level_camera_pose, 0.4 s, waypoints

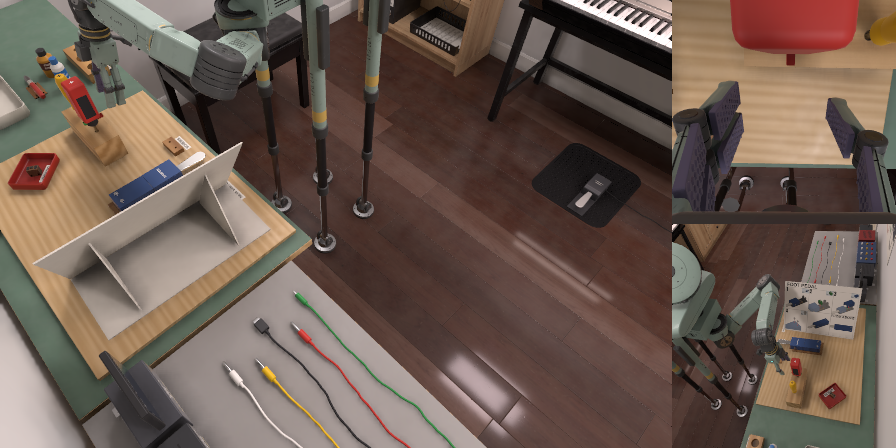R -581 768 944, -17 97 -17, -70 1 72, 66. Base. Camera 941, 0 82 57, 100 1 0
R355692486483597483430501572066 B500500500

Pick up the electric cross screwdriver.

R353692487483597484430500572066
